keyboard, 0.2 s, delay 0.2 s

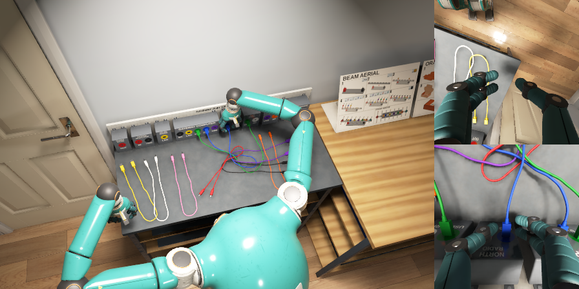R 84 1302 903, -5 100 1, -93 -4 -35, 27, tips 0 -22 146, 12 21 146, -12 21 147. L -335 1237 430, 0 100 1, -85 1 -53, 27, tips 0 23 146, 12 -21 147, -12 -21 147. Base. Camera 1384, 2 85 53, 100 -2 0

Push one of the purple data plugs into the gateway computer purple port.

R> d31 r19 s16 e8 x1
